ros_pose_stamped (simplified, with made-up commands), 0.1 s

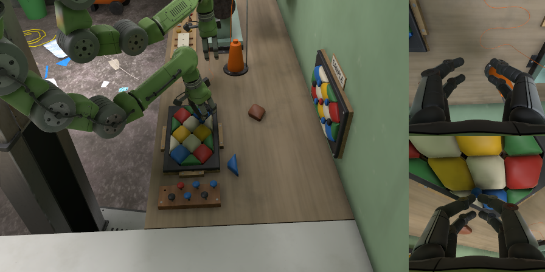R 416 254 845, 16 18 -97, -72 69 0, 2, tips 18 -9 146, 18 9 146, -18 10 146, -18 -9 146. L 401 527 929, 7 7 -100, -17 98 6, 46, tips 18 31 146, 18 -31 147, -18 -31 146, -18 31 146. Base. Camera 643 -774 1704, -17 72 -68, 98 17 -6
right_pose: {position: {x: 0.4158, y: 0.2541, z: 0.8453}, orientation: {x: -0.391, y: 0.913, z: 0.049, w: 0.110}}
right_gripper: {position: 0.0018}
right_thumb: {thumb_x: 0.0184, thumb_y: -0.0089, thumb_z: 0.1460}
right_index: {index_x: 0.0184, index_y: 0.0088, index_z: 0.1459}
right_middle: {middle_x: -0.0184, middle_y: 0.0102, middle_z: 0.1459}
right_ring: {ring_x: -0.0184, ring_y: -0.0090, ring_z: 0.1461}
left_pose: {position: {x: 0.4010, y: 0.5269, z: 0.9290}, orientation: {x: -0.087, y: 0.995, z: 0.031, w: 0.037}}
left_gripper: {position: 0.0464}
left_thumb: {thumb_x: 0.0184, thumb_y: 0.0312, thumb_z: 0.1463}
left_index: {index_x: 0.0184, index_y: -0.0312, index_z: 0.1467}
left_middle: {middle_x: -0.0184, middle_y: -0.0311, middle_z: 0.1465}
left_ring: {ring_x: -0.0184, ring_y: 0.0311, ring_z: 0.1465}
base: {forward: 0.0000, left: 0.0000, turn_left: 0.000}

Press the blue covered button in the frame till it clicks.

right_pose: {position: {x: 0.4155, y: 0.2542, z: 0.8391}, orientation: {x: -0.391, y: 0.913, z: 0.049, w: 0.110}}
right_gripper: {position: 0.0006}
right_thumb: {thumb_x: 0.0184, thumb_y: -0.0092, thumb_z: 0.1465}
right_index: {index_x: 0.0184, index_y: 0.0091, index_z: 0.1463}
right_middle: {middle_x: -0.0184, middle_y: 0.0099, middle_z: 0.1462}
right_ring: {ring_x: -0.0184, ring_y: -0.0092, ring_z: 0.1465}
left_pose: {position: {x: 0.4009, y: 0.5269, z: 0.9290}, orientation: {x: -0.087, y: 0.995, z: 0.031, w: 0.037}}
left_gripper: {position: 0.0463}
left_thumb: {thumb_x: 0.0184, thumb_y: 0.0308, thumb_z: 0.1463}
left_index: {index_x: 0.0184, index_y: -0.0310, index_z: 0.1467}
left_middle: {middle_x: -0.0184, middle_y: -0.0304, middle_z: 0.1461}
left_ring: {ring_x: -0.0184, ring_y: 0.0306, ring_z: 0.1462}
base: {forward: -0.0001, left: 0.0000, turn_left: 0.000}
